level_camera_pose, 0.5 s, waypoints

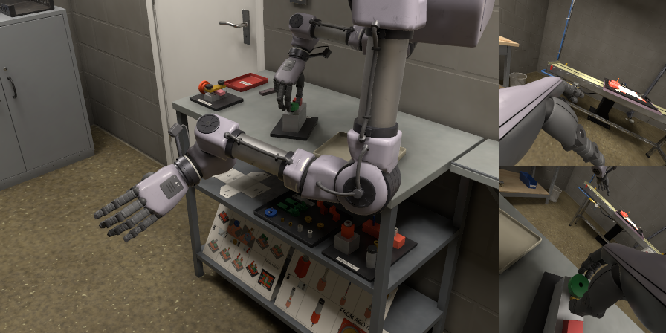R 109 633 1519, 0 100 0, -60 0 -80, 48, tips 15 15 124, 23 78 125, 5 79 125, -11 40 66, -27 38 59. L -281 558 857, -85 51 14, 23 12 96, 96, tips 15 12 123, 26 -105 124, 5 -106 125, -16 -106 122, -40 -102 103. Base. Camera 734, -2 49 87, 100 4 0
R527658630500600500440500420048t500500500i500500500m500500500r500500500l500500500 L430640464415551514523512596096t500500500i500500500m500500500r500500500l500500500 B500500500

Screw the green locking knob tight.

R527658629501600499449500414046t500502500i500498500m500498500l500500499 L430639464415551514524512596096
